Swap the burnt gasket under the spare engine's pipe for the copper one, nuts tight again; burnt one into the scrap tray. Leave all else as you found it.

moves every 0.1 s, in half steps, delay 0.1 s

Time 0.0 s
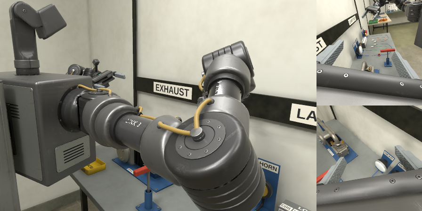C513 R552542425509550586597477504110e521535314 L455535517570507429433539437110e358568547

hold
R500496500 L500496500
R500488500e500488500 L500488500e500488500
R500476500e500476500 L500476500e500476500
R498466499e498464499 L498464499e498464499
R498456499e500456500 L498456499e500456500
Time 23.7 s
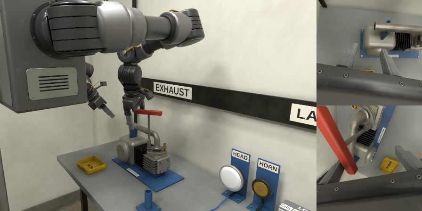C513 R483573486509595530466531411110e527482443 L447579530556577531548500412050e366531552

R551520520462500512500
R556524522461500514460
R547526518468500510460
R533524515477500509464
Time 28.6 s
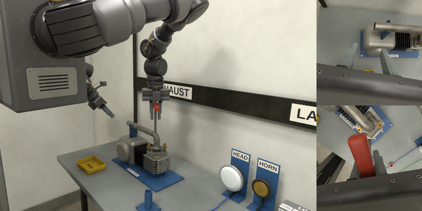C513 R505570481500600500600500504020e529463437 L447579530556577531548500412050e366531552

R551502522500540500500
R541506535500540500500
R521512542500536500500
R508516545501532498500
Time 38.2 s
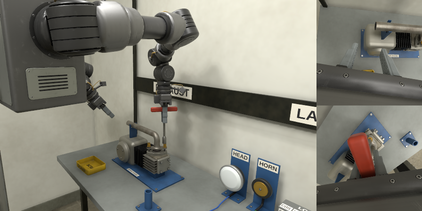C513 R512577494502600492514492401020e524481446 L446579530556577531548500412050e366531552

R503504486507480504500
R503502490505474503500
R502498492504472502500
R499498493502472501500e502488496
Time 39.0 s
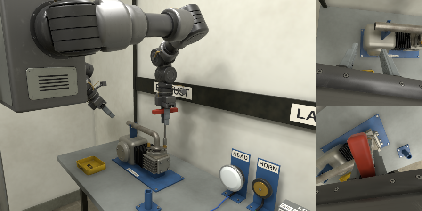C513 R513578492500600499546499411020e529479441 L447579530556577531548500412050e366531552

R499498497498474499500
R499498497498472499500
R502498496498472499500
R502498496497472501500
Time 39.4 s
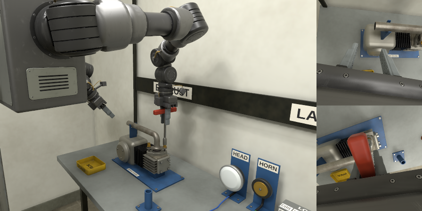C513 R513578492500600499561499421020e529478441 L447579530556577531548500412050e366531552

R500498496498472499500
R500498496498472499500
R502498496498474499500
R501500498500484500500
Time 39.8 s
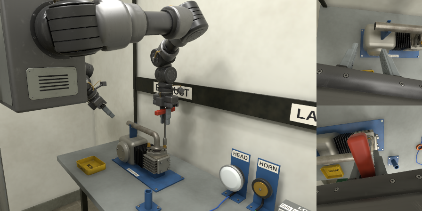C513 R513578492500600500574500433020e529477441 L447579530556577531548500412050e366531552

R501502498500494500500
R500504500
R500504500500500500500
hold
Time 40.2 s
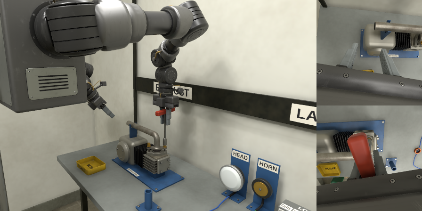C513 R513579492500600500576500435020e529477441 L447579530556577531548500412050e366531552

hold
hold
R500504500
R500510500500492500500
R500510500500454500500e492492507
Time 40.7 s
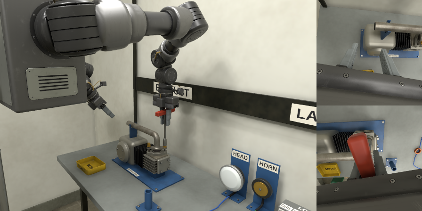C513 R513580492500600500577500436020e528478441 L447579530556577531548500412050e366531552

R500506500500410500500e489482508
R498500499500382500500e494486503
R498498499501378498500e496494503
R499498497500378500500e500498500
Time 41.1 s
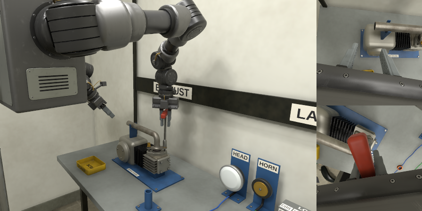C513 R513581492500600500600500498020e527476442 L447579530556577531548500412050e366531552

R501500498500384500540e504504497
R501500498500422500540
R501500498500466500540
R501498498498494499540
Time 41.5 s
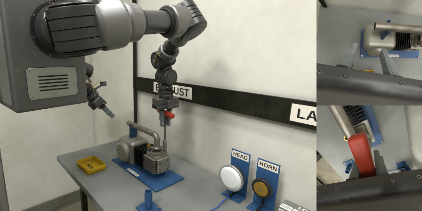C513 R513580492500600501586500551036e528476442 L447579530556577531548500412050e366531552

R498500499498500499540
R498500499500500500540
R500500500500500500540
R500500500500500500531
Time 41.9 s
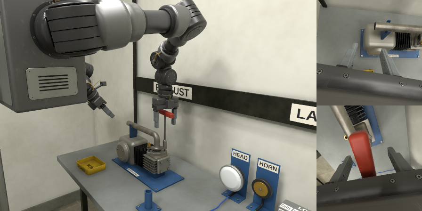C513 R513580492500600500586500551094e527476442 L447579530556577531548500412050e366531552

R500500500
hold
R502496501502500501500
R511482510511500497500
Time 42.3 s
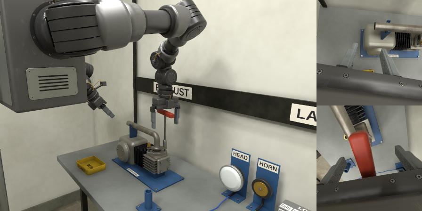C513 R513580492500600500586500551110e527476442 L447579530556577531548500412050e366531552

R524466515520502492500
R552456496525512491500
R577452473528520490500
R591454469529526492500
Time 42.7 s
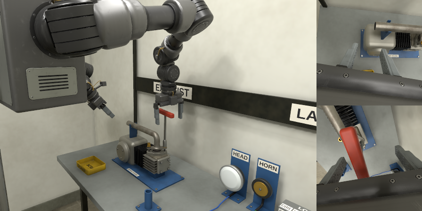C513 R522573492506599515589488545110e535471432 L446579530556577531548500412050e366531552

R590456484528528494500
R576466510524528497500
R557474537521526499500
R529486556514526503500
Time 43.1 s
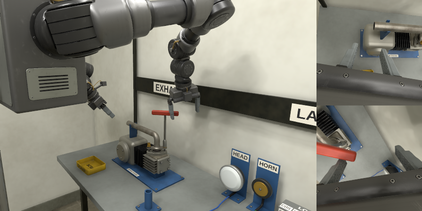C513 R537566492513595529595479525110e542469420 L447579529556577531548500412050e366531552

R507496565509526505500
R472502558505526507500
R449504541504526509500
R431502516504526509500
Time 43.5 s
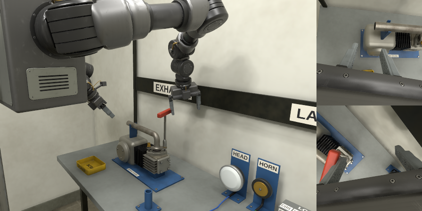C513 R534566503514594531598483507110e538472428 L447579530556577531548500412050e366531552

R423504487504526509500
R428506456504526509500
R441506431503526508500e514496478
R468506414503526508500e523492460
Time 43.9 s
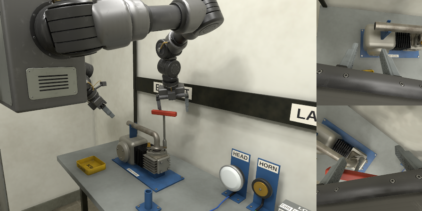C513 R520567496514594531599489489110e538473428 L447579530556577531548500412050e366531552

R495504410504526509500
R527506415504526509500
R549506428504526509500
R567506454503526508500
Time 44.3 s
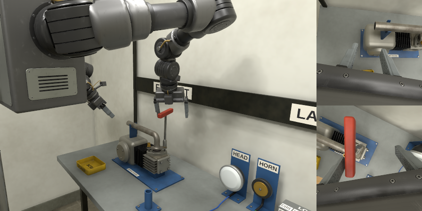C513 R523568481514594532596495472110e545473415 L447579530556577531548500412050e366531552

R574506480502526510500
R567504515503526508500
R551504540504526509500
R523504559504526509500
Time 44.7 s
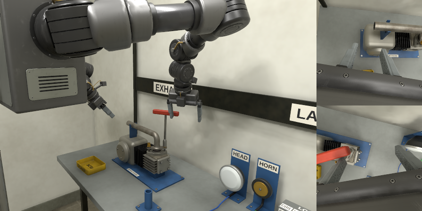C513 R536569481514594532589502455110e548476409 L447579530556577531548500412050e366531552

R497504566503526508500
R462504559503524506500e472502562
R439502547505526507500
R420502519505526507500
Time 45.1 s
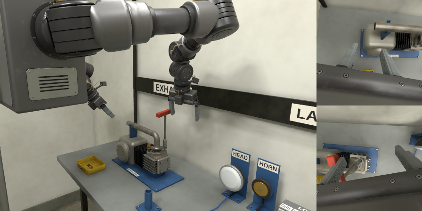C513 R531570492514594531580508441110e544477420 L447579530556577531548500412050e366531552

R411504494504526509500
R418504462504526509500
R430506439504526509500
R459506420503526508500
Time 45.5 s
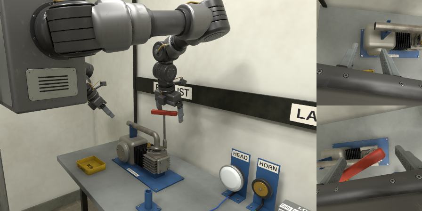C513 R516570487514594532568514428110e542479423 L447579530556577531548500412050e366531552

R484504415503526508500
R516504418504526509500e529498441
R538504432504526509500e534500427
R558504458503526511500
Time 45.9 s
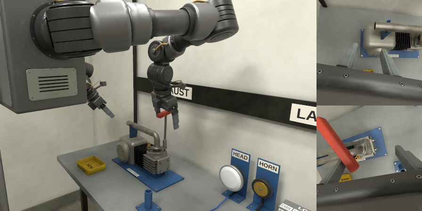C513 R517571472515594532553520418110e547479413 L447579530556577531548500412050e366531552

R566504487503526511500
R559504522503526508500
R543504547503526508500
R517502567503526508500
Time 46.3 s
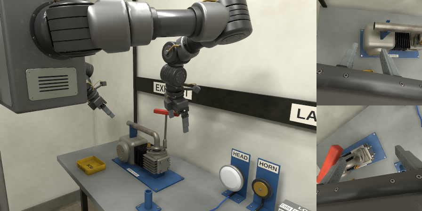C513 R528572474514594531537524410110e550481407 L447579529556577531548500412050e366531552

R491502574504526509500
R459502569505526507500
R435502556505526507500e465506576
R416500531505526507500e464500569
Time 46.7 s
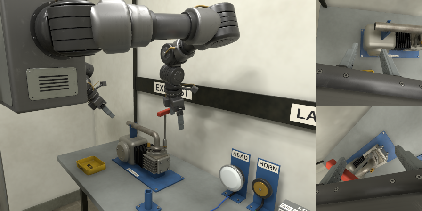C513 R522572487514594531519528406110e545483420 L447579530556577531548500412050e366531552

R408502504504526509500e468502558
R413502472504526509500e479504536
R427502450504526509500e486502522
R452502432504526509500
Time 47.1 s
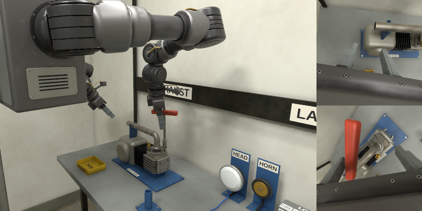C513 R505573484514594531500532405110e540483428 L447579530556577531548500412050e365531552

R479502424504526509500
R511502427503526508500
R535502442503526508500
R554502470502526510500
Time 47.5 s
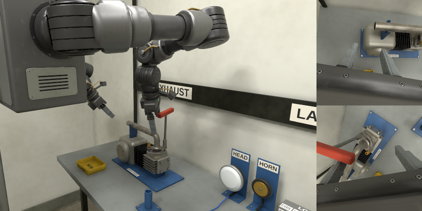C513 R505573471515594531482534408110e544484421 L447579530556577531548500412050e366531552

R563500497503526511500
R559500529504526509500
R546498555505526507500
R520498578505526507500e483500536
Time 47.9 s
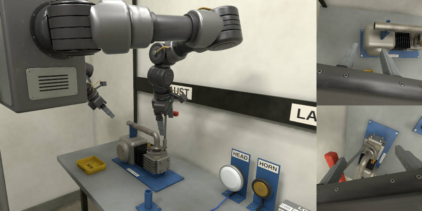C513 R516573474514594531464534413110e547485414 L447579529556577531548500412050e366531552

R491498586504526509500
R460498581503526508500
R438498567503526508500
R417498542505526507500
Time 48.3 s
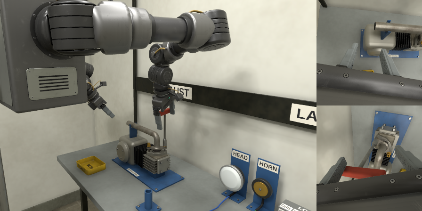C513 R511573489514594530447533422110e540486427 L447579530556577531548500412050e366531552

R414498518505524507500
R437498503504516505500
hold
hold
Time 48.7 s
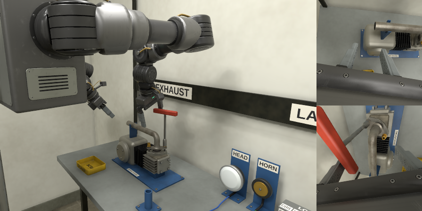C513 R499573492515594531437533429110e534487436 L446579530556577531548500412050e366531552

hold
hold
hold
R518506500486500506500
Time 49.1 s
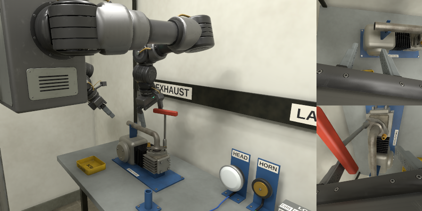C513 R499573492514594531438533429110e534487436 L447579530556577531548500412050e366531552

R538512500470500514470
R558520501463500519500e500496500
R561526500464500517460e492492511
R551526502470500514460e482494522
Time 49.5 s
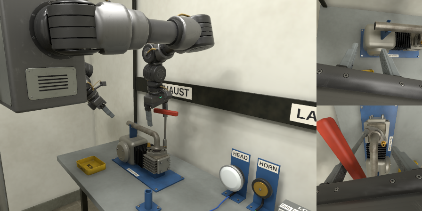C513 R508576492505599510435511424080e534486436 L447579530556577531548500412050e366531552

R535522502477500509470
R517512502488500505500
hold
hold
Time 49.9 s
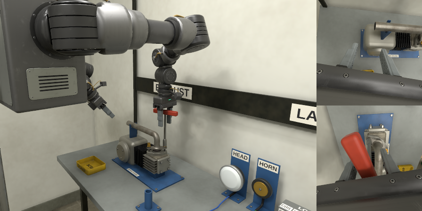C513 R513579492500600500435500424050e531487439 L447579530556577531548500412050e366531552

R502500496500500500460
R501500498500500500460
R500500500500500500464
hold
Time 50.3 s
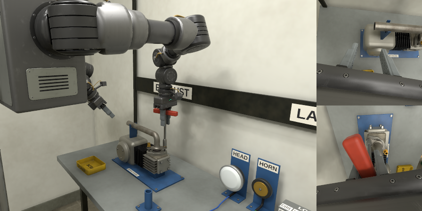C513 R513579492500600500435500424020e531487439 L447579530556577531548500412050e366531552

R498500499500494500500
R500500500500460500500
R500500500500420500500
R500500500500396500500
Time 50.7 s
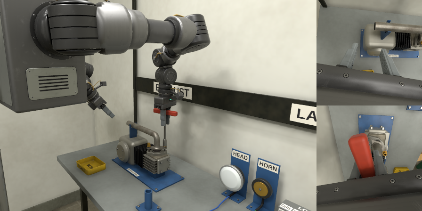C513 R513579492500600500456500410020e531485439 L447579530556577531548500412050e366531552

R500500500500390500500
R500500500500390500500e488474510
R498500499500390500500
R498500499501390498500
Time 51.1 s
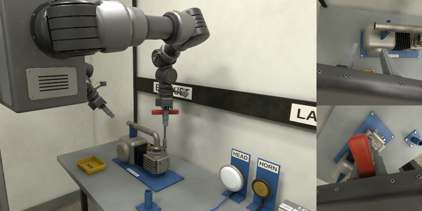C513 R513579492500600500527500404020e530481440 L447579530556577531548500412050e366531552

R498500499500388500500
R500500500500390500500e485472510
R500500500500388500500
R500500500500390500500e494486503
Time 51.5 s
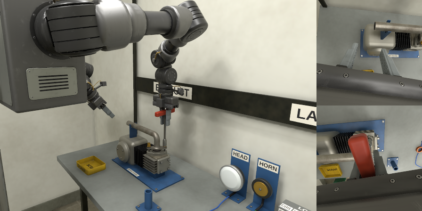C513 R513579492500600500585500447020e527475442 L447579530556577531548500412050e366531552

R500500500500390500500
R500500500500390500500e499504502
R501500498500390500500e500500500
R501500498500390500500e504504497
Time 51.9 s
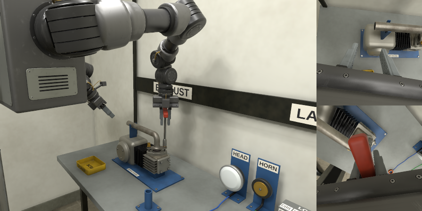C513 R513579492500600500598500518020e527475442 L447579530556577531548500412050e366531552

R501500498500396500500
R500500500500432500500
R500500500500470500500
hold
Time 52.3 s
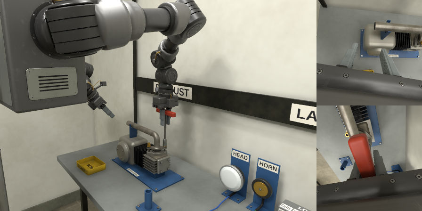C513 R513579492499600500578500562020e527474442 L447579530556577531548500412050e366531552

hold
R500494500
R500486500
R500470500
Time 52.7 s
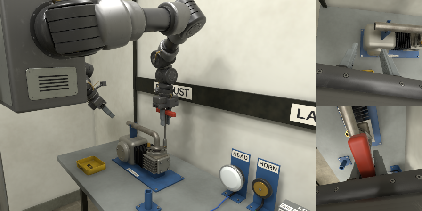C513 R513578492499600500578500562020e527473442 L447579530556577531548500412050e366531552

R499458497
R499454488500506500500
R498462478500514500500
R497478462500524500500
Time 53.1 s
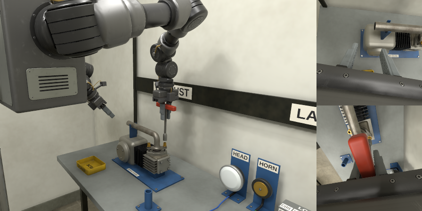C513 R513571490500600501581500559020e528467439 L447579530556577531548500412050e366531552

R498492447498532499500
R497502437500538500500
R494506438500540500500
R490512438499540502500
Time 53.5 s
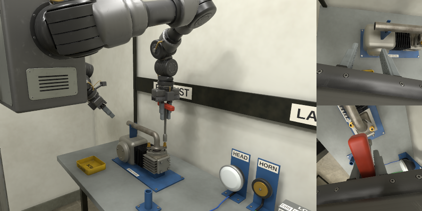C513 R512570479500600501592500538020e534467432 L447579530556577531548500412050e366531552

R485516442499538502500
R480520442500540500500 L505504498
R480522444498540499500 L514506494500500500497e519494503
R480522444497540501500 L529510479499502502500e553482507
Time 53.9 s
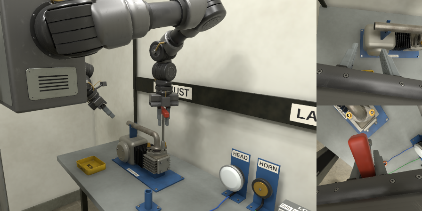C513 R509574469500600501599500513020e539471426 L448580529556577531548500412050e367531552

R480524444499540502500 L545510461499504502500e590468509
R480524444500540500500 L558510436498508504495e638444504
R480524442500540500500 L569506416498508504490e679420494
R480522442500540500500 L570504410500510504500e691412471
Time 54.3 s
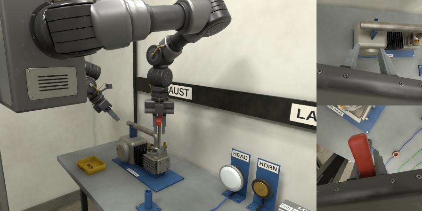C513 R505579458500600500599500486020e542475423 L458582519557578528545499410037e391522553

R480522442500540500500 L572508409499510506495e681418448
R478522443500538500500 L571510411499510506500e659426437
R478522443499538502500 L573512412497508505496e641430429
R477522445499540502500 L575516417497508505500e618440426
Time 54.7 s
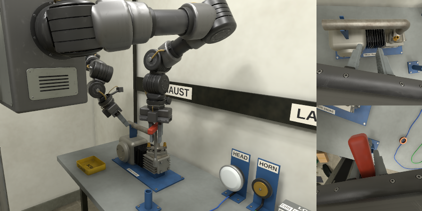C513 R502583447500600501592500461020e544480419 L473583501556580524539500408028e423507542

R479522446498540499500 L573522425497510505500e581472436
R480524447498540499500 L568530443498510504500
R482528452500540500500 L558538463498508504500
R486536466500538500500e509548487 L544540485496506503500
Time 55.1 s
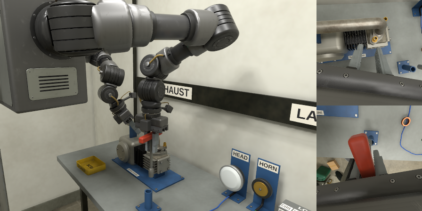C513 R498589437500600500578500437020e546486418 L486589490554581520534501406028e435506532

R491540479500536500500e506560485 L530536498497506501497
R494536490498528499500e505554491 L519526503
R497526496500520500500e501534494 L508516502500502500500
R500512500
